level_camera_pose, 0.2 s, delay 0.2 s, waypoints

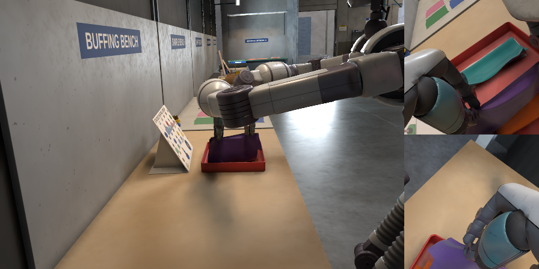R 202 402 1627, 1 100 1, -9 1 -100, 0, tips 22 51 151, 30 69 154, 6 67 153. L 58 421 1641, -1 100 0, -10 0 -100, 0, tips 21 -52 152, 30 -70 154, 6 -67 152. Base. Camera 586, -1 24 97, 100 5 0
R551600657501600501491501400000t500500500i500500500m500500500 L514605660499600500490500400000t500500500i500500500m500500500 B500500500

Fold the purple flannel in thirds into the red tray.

R550604655t502512496i500491497m500499499 L514609658499600501490501400000t502488495i499509496m500501499 B500501500
